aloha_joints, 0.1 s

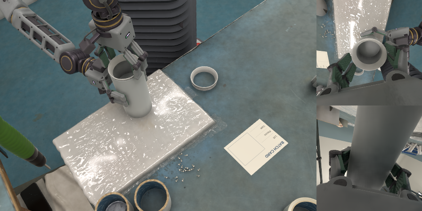R joints 60 48 -85 104 -148 -15 -147, 596 27 112, 40 91 1, -91 40 1, 89. L joints 102 22 -92 84 101 -94 -139, 592 20 206, -1 0 -100, -35 -94 1, 89. Torso joints 242. Camera 1044 241 742, -52 -18 -84, -14 98 -12
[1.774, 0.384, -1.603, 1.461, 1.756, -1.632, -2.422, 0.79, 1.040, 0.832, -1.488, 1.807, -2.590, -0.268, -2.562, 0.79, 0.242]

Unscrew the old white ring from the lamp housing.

[1.794, 0.381, -1.628, 1.458, 1.775, -1.620, -2.060, 0.71, 1.041, 0.833, -1.486, 1.809, -2.588, -0.264, -2.561, 0.70, 0.242]
